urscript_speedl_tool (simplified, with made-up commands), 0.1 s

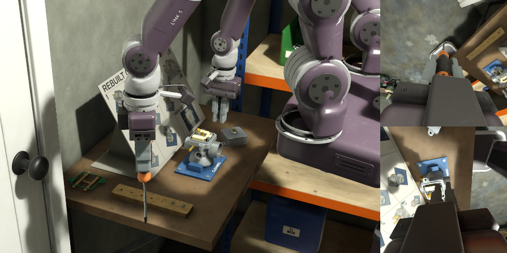R 103 700 1336, -2 100 -5, 92 0 -39, 11. L -78 572 898, 1 100 0, -8 0 100, 32. Base. Camera 852, 1 48 88, 100 -3 0

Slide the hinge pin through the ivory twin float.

right: speedl(in_tool([0.023, 0.024, 0.002, -0.01, 0.00, 0.04]), a=5)
right: rq_move(224)
left: speedl(in_tool([0.003, 0.002, 0.001, 0.00, 0.00, 0.00]), a=5)
left: rq_move(192)
set_base([0.012, 0.011, 0.02])
